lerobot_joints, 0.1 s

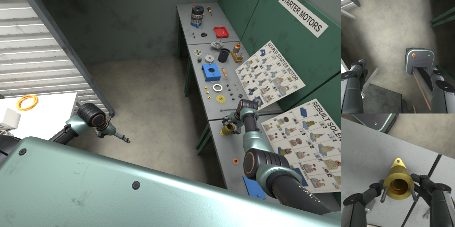R joints 31 1 44 1 -76 -43, 559 -247 861, 0 0 -100, 74 67 0, 51, tips 0 -34 145, 12 33 146, -12 34 146. L joints -27 44 123 38 -88 113, 293 359 979, 0 0 -100, 0 -100 0, 126, tips 0 75 145, 12 -74 147, -12 -74 147. Torso joints 915. Base. Camera 118 18 1660, 49 12 -86, 25 -97 0
{"right_j1.pos": 31.0, "right_j2.pos": 1.0, "right_j3.pos": 44.4, "right_j4.pos": 0.9, "right_j5.pos": -75.5, "right_j6.pos": -42.9, "right_grip.pos": 40, "right_thumb_x.pos": 0.0, "right_thumb_y.pos": -34.3, "right_thumb_z.pos": 145.1, "right_index_x.pos": 11.5, "right_index_y.pos": 33.4, "right_index_z.pos": 146.5, "right_middle_x.pos": -11.5, "right_middle_y.pos": 33.9, "right_middle_z.pos": 146.4, "left_j1.pos": -27.0, "left_j2.pos": 44.5, "left_j3.pos": 123.4, "left_j4.pos": 38.5, "left_j5.pos": -88.2, "left_j6.pos": 112.8, "left_grip.pos": 100, "left_thumb_x.pos": 0.0, "left_thumb_y.pos": 75.1, "left_thumb_z.pos": 145.4, "left_index_x.pos": 11.5, "left_index_y.pos": -74.1, "left_index_z.pos": 146.5, "left_middle_x.pos": -11.5, "left_middle_y.pos": -74.1, "left_middle_z.pos": 146.5, "t1.pos": 915.1, "forward.pos": 0.0, "left.pos": 0.0, "turn_left.pos": 0.0}

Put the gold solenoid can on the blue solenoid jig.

{"right_j1.pos": 27.5, "right_j2.pos": 1.4, "right_j3.pos": 51.0, "right_j4.pos": 1.2, "right_j5.pos": -78.7, "right_j6.pos": -46.2, "right_grip.pos": 29, "right_thumb_x.pos": 0.0, "right_thumb_y.pos": -6.0, "right_thumb_z.pos": 136.3, "right_index_x.pos": 11.5, "right_index_y.pos": 11.6, "right_index_z.pos": 140.7, "right_middle_x.pos": -11.5, "right_middle_y.pos": 11.1, "right_middle_z.pos": 141.4, "left_j1.pos": -27.3, "left_j2.pos": 44.8, "left_j3.pos": 123.5, "left_j4.pos": 38.6, "left_j5.pos": -87.9, "left_j6.pos": 113.0, "left_grip.pos": 100, "left_thumb_x.pos": 0.0, "left_thumb_y.pos": 75.2, "left_thumb_z.pos": 145.4, "left_index_x.pos": 11.5, "left_index_y.pos": -74.1, "left_index_z.pos": 146.5, "left_middle_x.pos": -11.5, "left_middle_y.pos": -74.1, "left_middle_z.pos": 146.5, "t1.pos": 915.1, "forward.pos": 0.0, "left.pos": 0.0, "turn_left.pos": 0.0}
